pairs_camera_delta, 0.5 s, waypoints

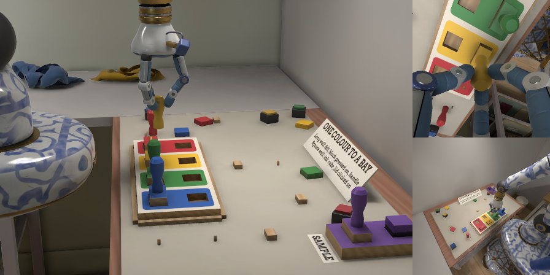R -91 -70 1219, 0 95 32, -100 3 -9, 19, tips 0 -18 146, 15 8 146, -15 9 146. Base. Camera 507, 0 -94 -33

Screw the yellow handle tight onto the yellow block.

position x=-15 y=+36 z=+36 rotation rx=+0.5 ry=-12.6 rz=-4.4 grip=-15 thumb thumb_x=+0 thumb_y=+10 thumb_z=-5 index index_x=-13 index_y=-7 index_z=-7 middle middle_x=+14 middle_y=-8 middle_z=-7 | base forward=+0 left=+0 turn_left=+0.0
